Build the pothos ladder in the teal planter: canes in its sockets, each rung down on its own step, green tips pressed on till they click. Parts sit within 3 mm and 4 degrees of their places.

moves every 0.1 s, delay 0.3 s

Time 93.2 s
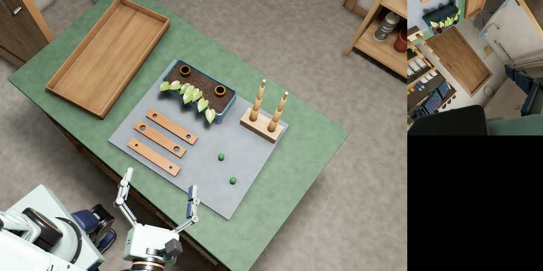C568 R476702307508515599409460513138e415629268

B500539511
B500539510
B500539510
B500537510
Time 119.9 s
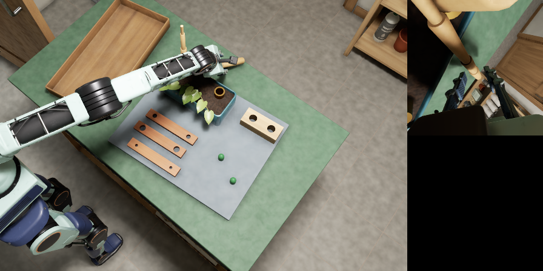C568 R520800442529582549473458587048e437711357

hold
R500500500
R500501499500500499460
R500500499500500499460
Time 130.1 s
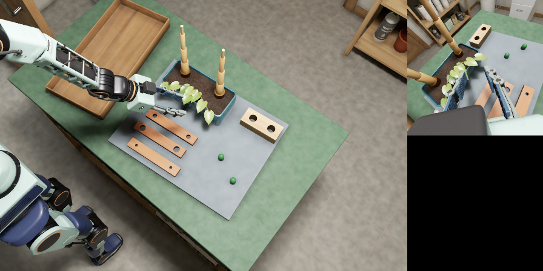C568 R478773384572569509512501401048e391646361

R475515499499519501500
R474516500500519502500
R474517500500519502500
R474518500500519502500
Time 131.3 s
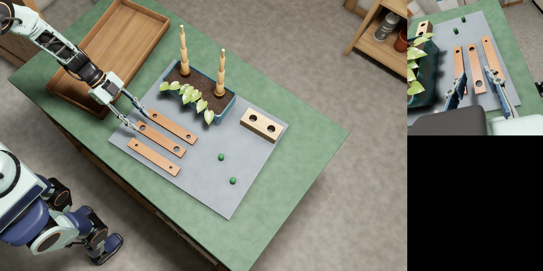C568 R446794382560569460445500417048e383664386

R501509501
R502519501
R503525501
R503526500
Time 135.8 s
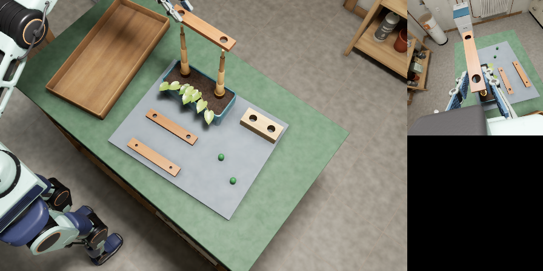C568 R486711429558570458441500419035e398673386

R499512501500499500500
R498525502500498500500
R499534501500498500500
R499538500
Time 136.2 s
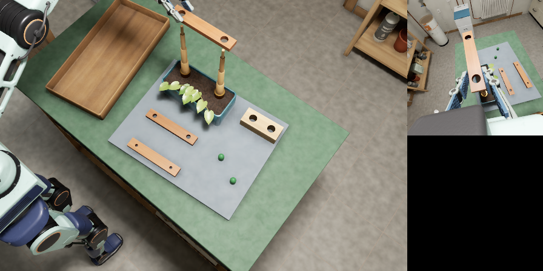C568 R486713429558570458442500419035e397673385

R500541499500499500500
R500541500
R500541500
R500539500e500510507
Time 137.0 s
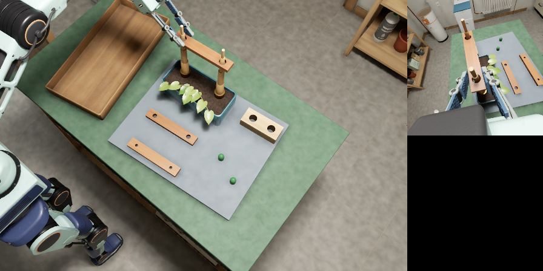C568 R486744429559569459443500418035e397675387

hold
hold
hold
R499502500
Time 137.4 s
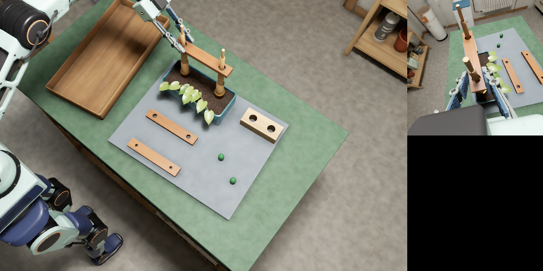C568 R486748429559569459444500417035e398676387

R499505500
R499507501
R500506501
R500504500
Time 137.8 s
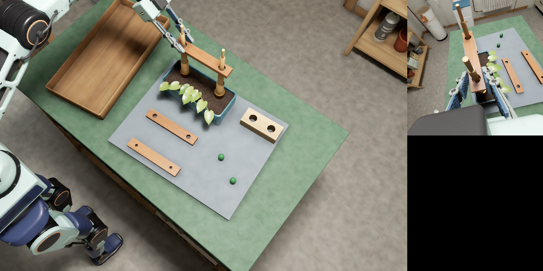C568 R486749429559569459444500417035e398676387

hold
hold
hold
R500512500
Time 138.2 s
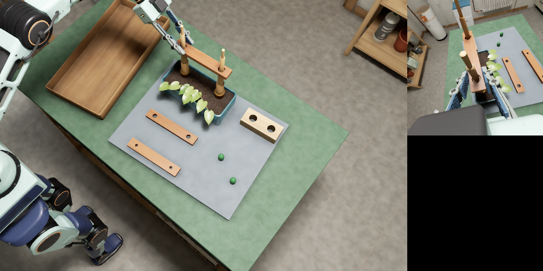C568 R486751429559569459444500417035e398677388

R500524500
R500533500
R500533500
R500526500
R500518500
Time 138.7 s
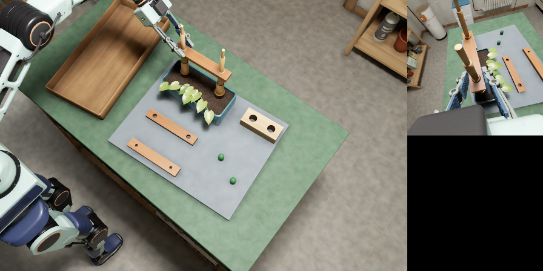C568 R486758429559569459444500417035e399681389

R499509501
hold
hold
hold
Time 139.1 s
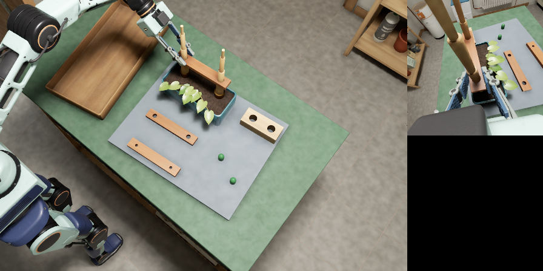C568 R486769429559569459444500417035e400685391

R501500499500500500513
hold
R500500500
hold
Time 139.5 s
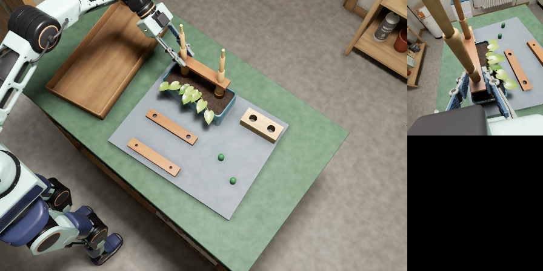C568 R486769430559569459444500417035e400685390

hold
hold
R492493505
R484487511
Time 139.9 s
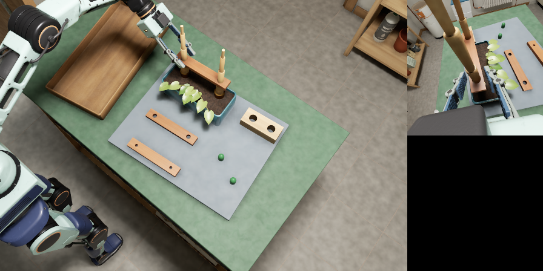C568 R486769430559569459444500417048e400685391

R477483515
R474485513
R465492506500501501500e480484503
R456501497501501502500
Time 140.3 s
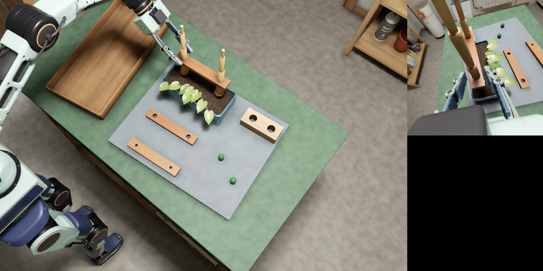C568 R480764433560569460444500417048e397683391

R454510488
R457518480501501502500
R463524475501501503500
R468528471502500503500
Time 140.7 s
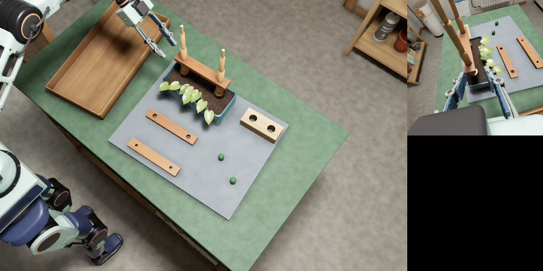C568 R465763434558571460443500418048e388673391

R473531468502500503500
R477533467502500504500
R484535465502500504500e498495496
R491535465502500504500e500498498
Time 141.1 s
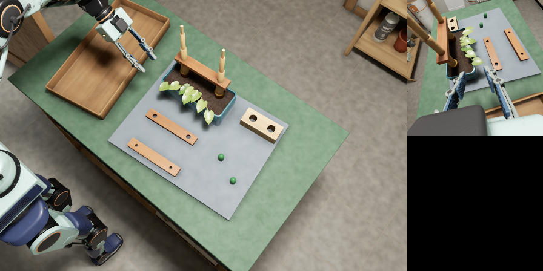C568 R449774423557573462444501417048e384665387

R499534467502500504500
R507531470501500503500
R511523478
R511514488
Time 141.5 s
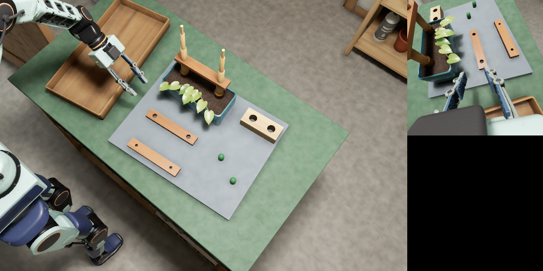C568 R443789408553577465444501417048e384664386

R507507495
R502502499
hold
hold
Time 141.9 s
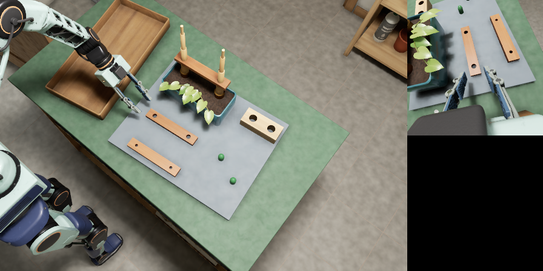C568 R448798400552578465444500417048e388667387

R506508497
R513516494
R518519491500499500500
R519519490
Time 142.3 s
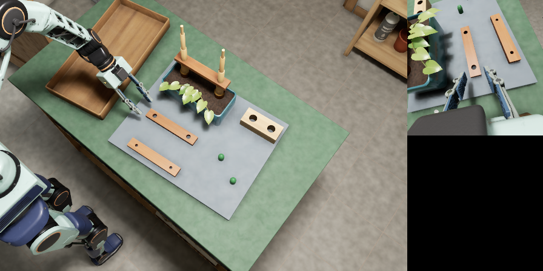C568 R449799400552578465444500417048e388668387

R515515490
R511511493
R507506496
hold
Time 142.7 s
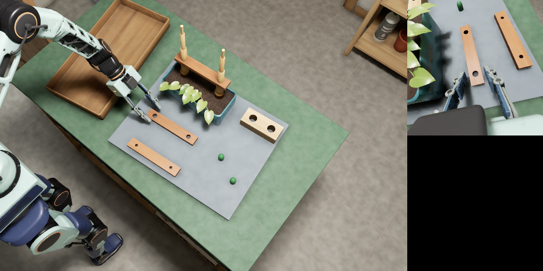C568 R456807395552578466445500417048e393674389

hold
R499499499500500500460
R499500499500500500460
R500500500500500500460
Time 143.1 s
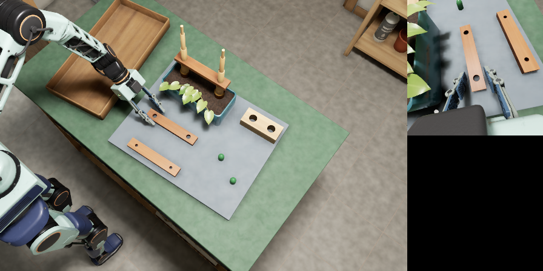C568 R458809395552578466445500417048e394676389

R500500500500500500461
hold
R500500500
hold
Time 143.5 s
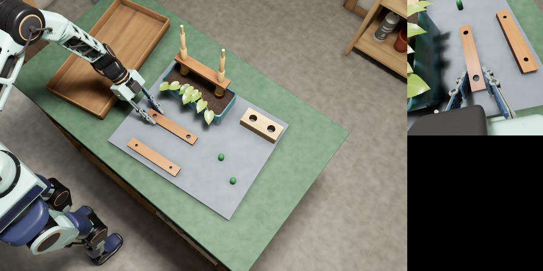C568 R458809394552578466445500417035e394675389

hold
R499488500
R498474499e494479489
R494461495e490468483
R490454492e487463478
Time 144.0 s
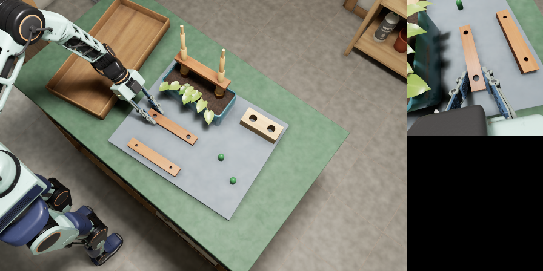C568 R458807394552578466445500417035e394674388

R488450494499501500500e486462474
R489449497499502500500e486466473
R492448502e487470474
R496448508499502500500e488475476
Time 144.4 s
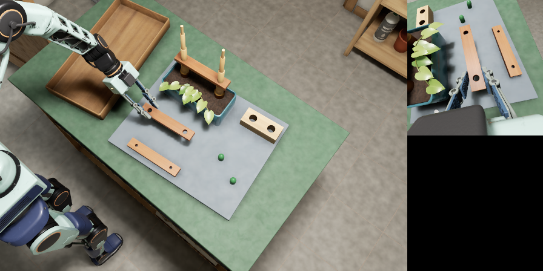C568 R454788392552579467445501416035e388659379

R501450513499502500500
R506451517
R512452520499501500500
R516454521
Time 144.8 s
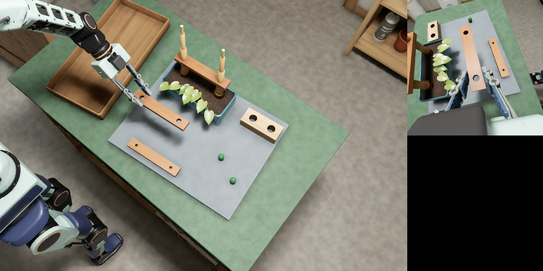C568 R452766395551579465443500418035e383647368

R519456523500501499500
R522459524
R524460525
R525462525500499500500
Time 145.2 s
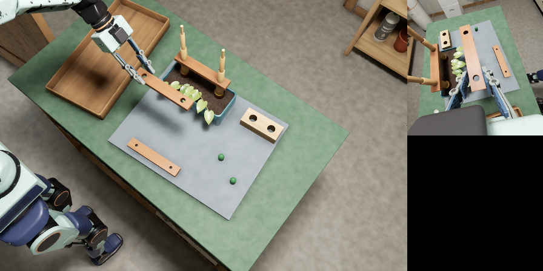C568 R459743405550579464442500419035e383645365

R527461525
R528463525
R529463527
R529466526
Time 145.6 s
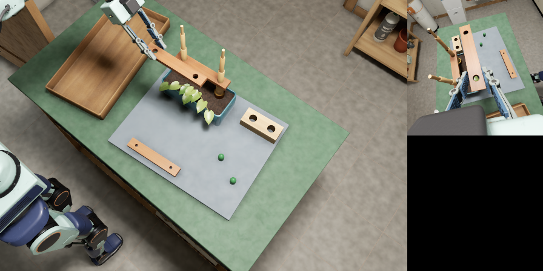C568 R469728414550579464442500418035e388649368

R526471523
R523476519
R516487514
R509500508500500499500
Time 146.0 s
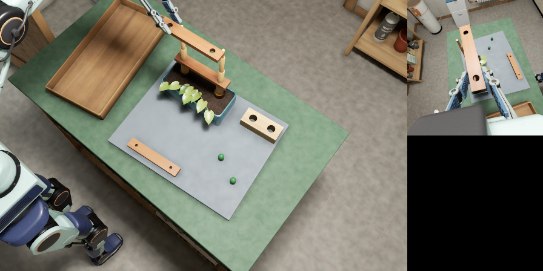C568 R482712426550579464442500419035e396662377

R504505504
hold
hold
hold
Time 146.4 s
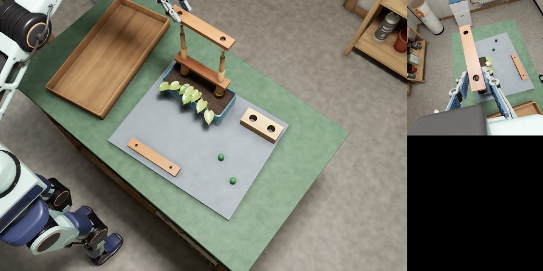C568 R485711429550579464442500419035e400672383

R501511501
R502524501500499500500
R502533500e496493497
R501534500e496495499
R500529500
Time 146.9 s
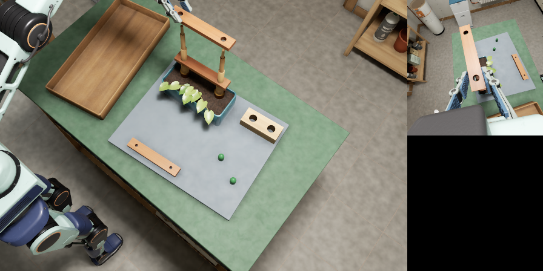C568 R486714429550579464442500418035e400671382

R500522500
R500511500
hold
hold
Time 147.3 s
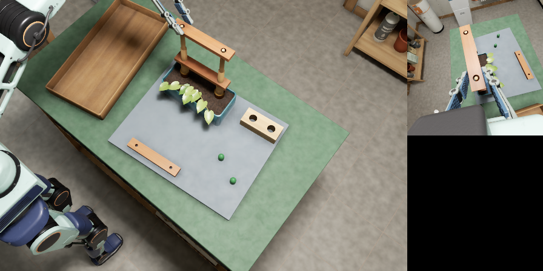C568 R486728429551579465443500418035e400670382

hold
R499502500
R499505500
R499506500
R500506500
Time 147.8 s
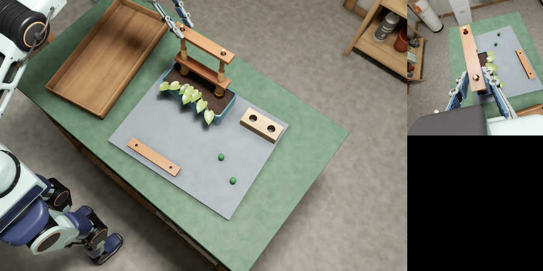C568 R486730429551579465443500418035e400670382

R500504500
hold
hold
hold
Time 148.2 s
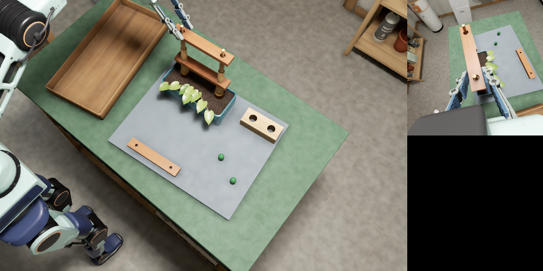C568 R486732429551579465443500418035e400670382

R500512500
R500525500
R500533501
R500533501
R500526500
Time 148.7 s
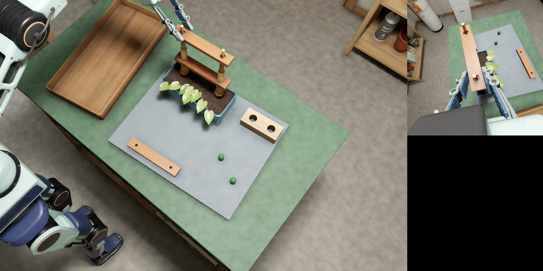C568 R486736429550579465443500418035e400671383

R500518500
R500509500
R500502500
hold
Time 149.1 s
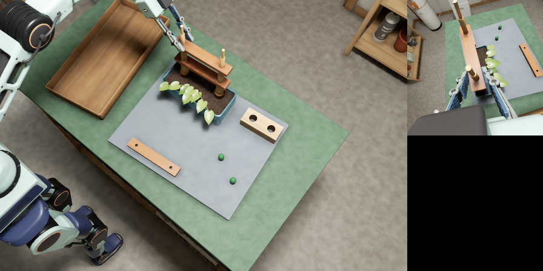C568 R486749429551579465443500418035e401674384

hold
R500500500500501500513
hold
hold
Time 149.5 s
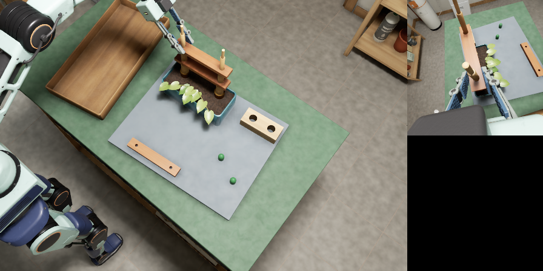C568 R486750429551579465443500418035e401674384

hold
hold
hold
R491494506
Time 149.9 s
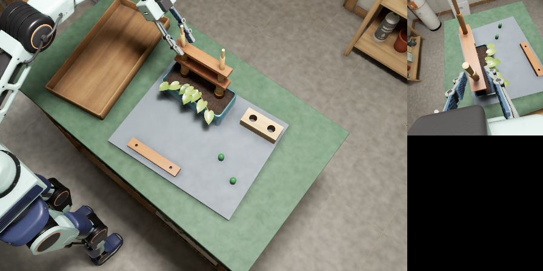C568 R486750429550579464442500418048e401675384

R482487512
R474482516
R471483512e482489504
R462492499e477475496
R456503485e475465486
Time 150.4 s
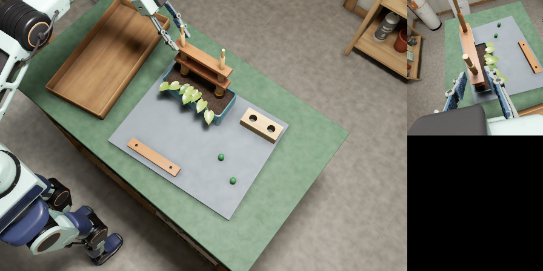C568 R479745434551579465442500418048e398673385

R459514472e478464481
R467522464e483470481
R476529459
R482532457
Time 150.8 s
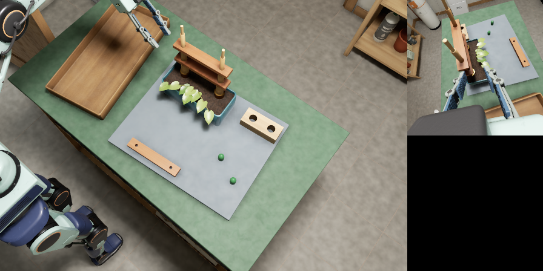C568 R462746429551578465443501418048e388660381

R486532458
R487533457499500501500
R488532456499499501500
R488532455500499501500
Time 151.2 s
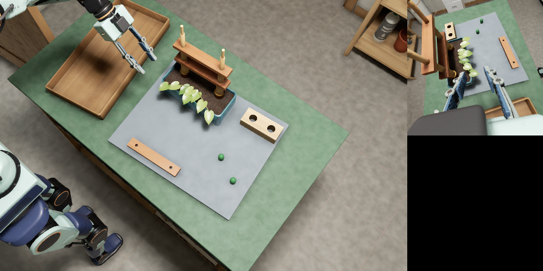C568 R454759411551579465443501418048e384652374

R488531456
R488531456500499500500e495499501
R488531456e495502505
R488531456e498505507
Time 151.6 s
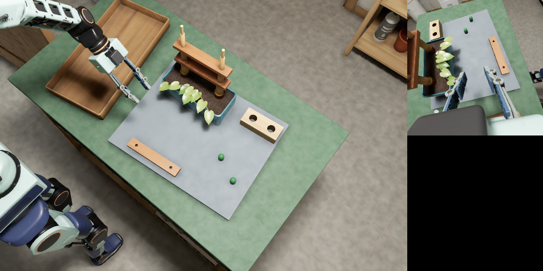C568 R448773392551579466444500417048e383649371

R489531458e500508511
R490529463500500501500e499511514
R494523473
R497517484
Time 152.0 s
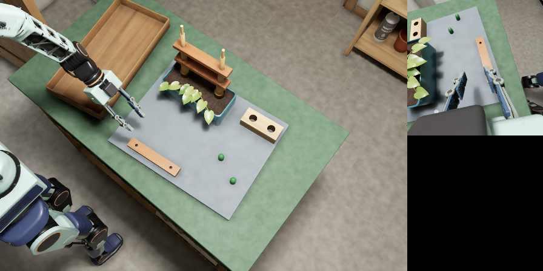C568 R443787373552579466445501417048e381651374

R499509493
hold
R500500500
hold
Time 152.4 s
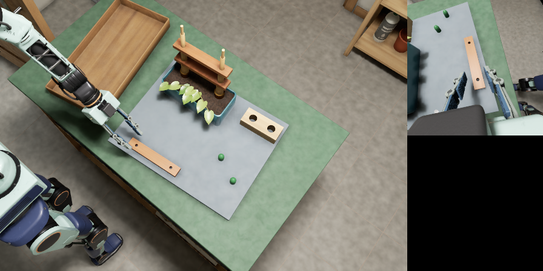C568 R441795365551579466445500417048e381655379

R501502500
R501509501
R502518502
R502524502
R503526501
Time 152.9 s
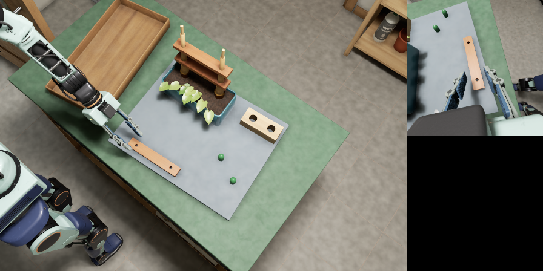C568 R442795365551579466445500417048e382657380

R503522500
R502516500
R500508499
hold
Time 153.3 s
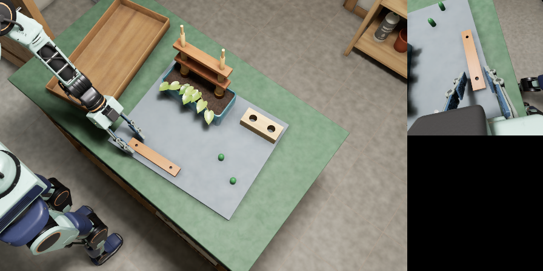C568 R443806365551579465444500417048e384667388

R500500500
R500500500500500500460
R500500500500500500460
R500500500500500500460
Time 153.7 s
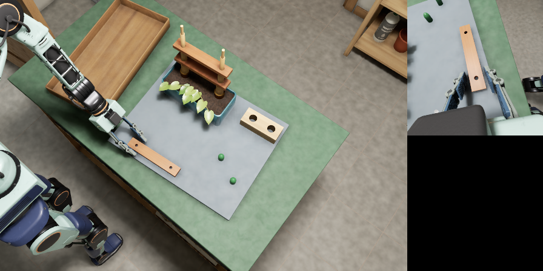C568 R443809365551579466445500417048e384669389

R500500500500500500461
hold
hold
hold
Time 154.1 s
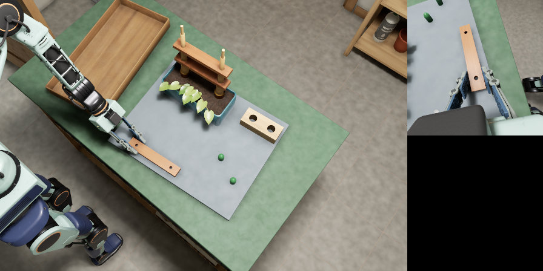C568 R443809365551579466445500417035e384669389

hold
R501489501
R502477503
R507468510
R512464518
